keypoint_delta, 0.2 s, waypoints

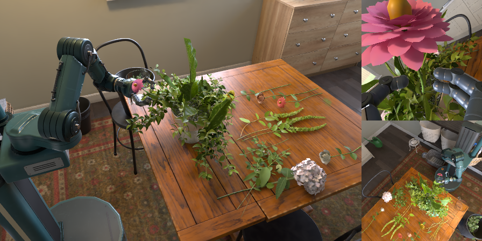R -108 587 820, 91 -1 -42, -30 69 -66, 30, tips 0 -23 108, 10 21 109, -10 20 109. Camera 858, 0 66 75, 100 0 0

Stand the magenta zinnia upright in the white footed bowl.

R500500500499503498502497504t500501499i500499500m500499500
